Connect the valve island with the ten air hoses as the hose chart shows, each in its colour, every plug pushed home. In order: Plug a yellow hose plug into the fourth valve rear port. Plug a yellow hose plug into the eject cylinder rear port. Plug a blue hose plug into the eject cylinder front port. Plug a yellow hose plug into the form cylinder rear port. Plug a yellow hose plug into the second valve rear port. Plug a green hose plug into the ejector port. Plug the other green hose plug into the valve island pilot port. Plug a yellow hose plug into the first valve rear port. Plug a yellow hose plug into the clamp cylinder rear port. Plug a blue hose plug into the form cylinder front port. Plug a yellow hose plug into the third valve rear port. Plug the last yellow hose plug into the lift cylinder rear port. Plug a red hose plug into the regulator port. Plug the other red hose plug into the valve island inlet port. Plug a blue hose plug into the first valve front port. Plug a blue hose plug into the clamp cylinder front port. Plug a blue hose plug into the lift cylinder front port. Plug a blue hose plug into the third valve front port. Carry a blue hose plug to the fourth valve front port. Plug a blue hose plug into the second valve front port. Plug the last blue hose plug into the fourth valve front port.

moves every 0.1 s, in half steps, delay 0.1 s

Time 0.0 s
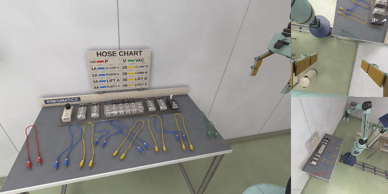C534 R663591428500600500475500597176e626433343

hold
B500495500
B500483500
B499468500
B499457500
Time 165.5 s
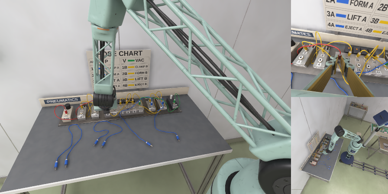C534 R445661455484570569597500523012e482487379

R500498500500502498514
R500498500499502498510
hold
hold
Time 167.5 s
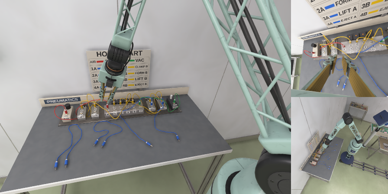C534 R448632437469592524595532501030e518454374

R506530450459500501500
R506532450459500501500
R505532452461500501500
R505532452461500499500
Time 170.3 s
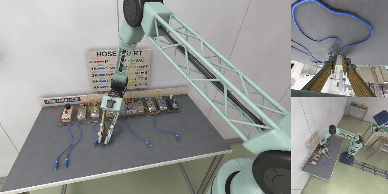C534 R452673397484564425598500479023e499514418

hold
R500500502500500500477
hold
R500502500
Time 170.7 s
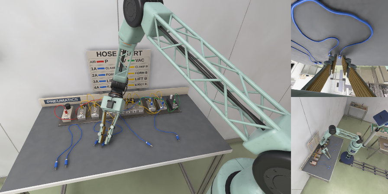C534 R452673397484564425598500479023e499514418

hold
hold
hold
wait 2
R500486500508500502500
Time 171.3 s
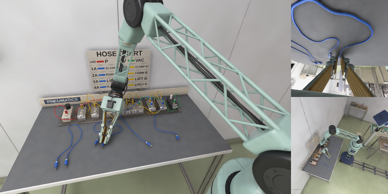C534 R452673397484564425598500479012e499514418

R500470500516500504500
R501456502526500504500
R501450506532498505500
R500444508534496506500
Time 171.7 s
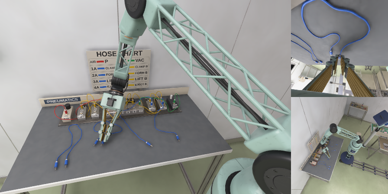C534 R452668397481571432598506479012e501503413

R501444513536496504500
R502448519536496504500
R502450525536496504500
R503454530536498504500
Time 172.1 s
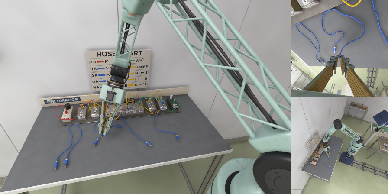C534 R452656400478585452597516483012e507480399

R502458533536498504500
R504460542536498504500
R506464546536498502500
R507470551537500500500
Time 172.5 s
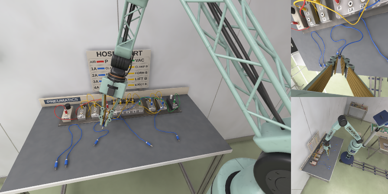C534 R453647408473593475596525490012e514465387

R506476555537500500500
R505480557537498499500
R507484559537498499500
R506486561540500497500
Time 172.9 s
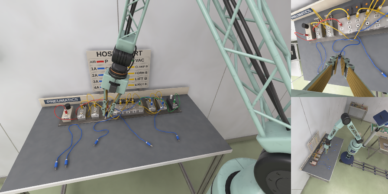C534 R454641420472596500596528499012e518457379

R508488563540500497500
R508492563538500495500
R509500566539500493500
R509510566539498491500
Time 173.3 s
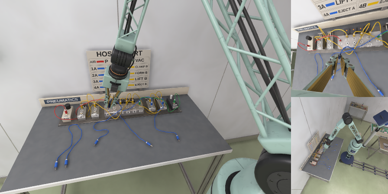C534 R455637434473593524596526507012e517454375

R510520564538498488500
R507538557536498486500
R504552546537496484500
R501558531533494483500
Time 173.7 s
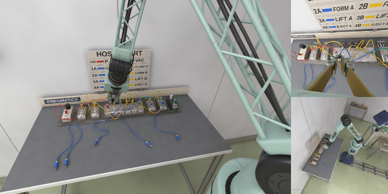C534 R457641448478586547597516516012e510460377

R500554516528494484500
R501542506519496488500
R500528500512498493500
R500518498
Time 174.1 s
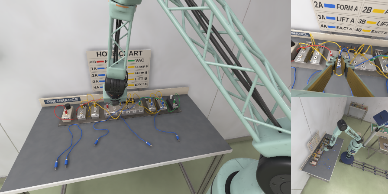C534 R457652453484577562597502522012e497473380

R500514500500500498500
hold
hold
hold
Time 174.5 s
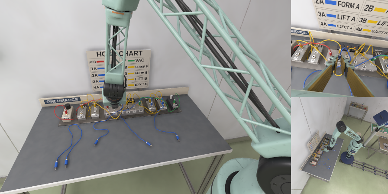C534 R458654453485576563597500523012e494476380

R498506500
R498514500
R498518500
R498518500
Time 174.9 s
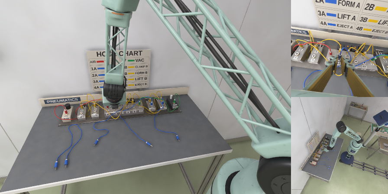C534 R457656452485576563597500523012e493477381

R500512500
hold
hold
hold
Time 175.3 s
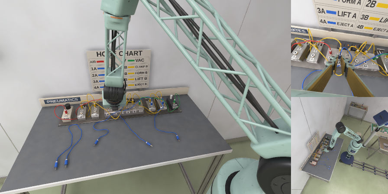C534 R457658452485576563597500523012e491479382

hold
R498510500
R498518500
R500522500
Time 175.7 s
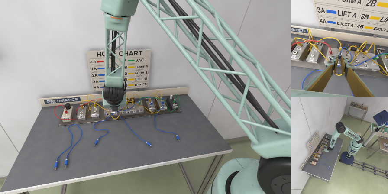C534 R457659453485576563597500522012e491479382

R500520498
R500518500
R500510500
R500504500
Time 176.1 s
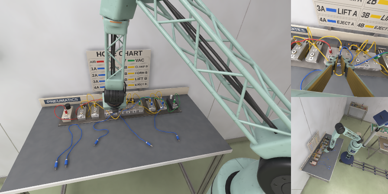C534 R457661452485575564597500523012e489482383

R500498500
hold
R500498500
hold
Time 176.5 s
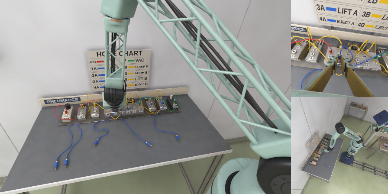C534 R457661452485576563597500523012e490481383

hold
R500498500500500500514
R500498500500498500510
hold
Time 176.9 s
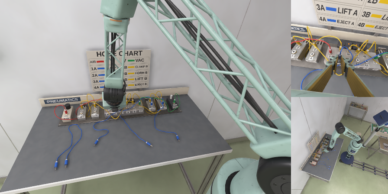C534 R457661453486576563597500523012e490481383

hold
hold
hold
R502492492498502501500
R505478481495502503500
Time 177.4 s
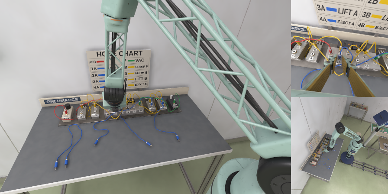C534 R457660453485576563597500523022e491481383

R506462473486504507500
R505452470476508513500
R506442475470510515500
R505436481467510517500
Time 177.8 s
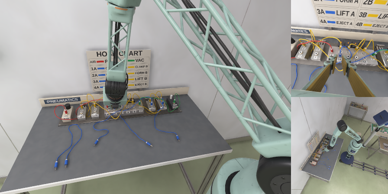C534 R458653447483581556598507519022e498471379

R503432486465510518500
R501430488465510518500
R497436479465510518500
R486450464461506516500
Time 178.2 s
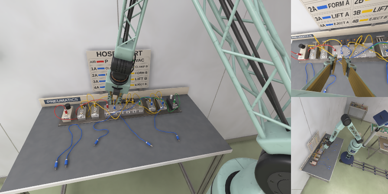C534 R459639443476589538597523507022e515456376

R478476454460502511523
R475504451459500507500
R473524450458500503500
R472532452458500503500
